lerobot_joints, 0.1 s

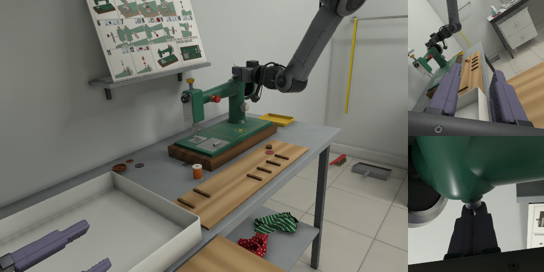R joints 22 32 -67 33 59 2 81, 587 -514 264, 97 -25 3, 25 97 1, 4. L joints 2 51 -84 49 61 93 -156, 153 328 225, 1 -100 0, -72 -1 -69, 38. Torso joints 691. Base. Camera -124 409 449, 66 -66 -36, -73 -68 -7
{"right_j1.pos": 21.7, "right_j2.pos": 32.3, "right_j3.pos": -67.5, "right_j4.pos": 33.0, "right_j5.pos": 58.7, "right_j6.pos": 2.3, "right_j7.pos": 81.1, "right_grip.pos": 5, "left_j1.pos": 1.9, "left_j2.pos": 51.1, "left_j3.pos": -84.5, "left_j4.pos": 49.4, "left_j5.pos": 61.0, "left_j6.pos": 93.3, "left_j7.pos": -156.5, "left_grip.pos": 40, "t1.pos": 690.7, "forward.pos": 0.0, "left.pos": 0.0, "turn_left.pos": 0.0}

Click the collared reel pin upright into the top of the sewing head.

{"right_j1.pos": 21.6, "right_j2.pos": 32.8, "right_j3.pos": -67.5, "right_j4.pos": 33.8, "right_j5.pos": 58.7, "right_j6.pos": 2.0, "right_j7.pos": 80.8, "right_grip.pos": 0, "left_j1.pos": 2.0, "left_j2.pos": 51.2, "left_j3.pos": -84.5, "left_j4.pos": 49.5, "left_j5.pos": 61.0, "left_j6.pos": 93.3, "left_j7.pos": -156.4, "left_grip.pos": 40, "t1.pos": 690.9, "forward.pos": 0.0, "left.pos": -0.1, "turn_left.pos": 0.0}
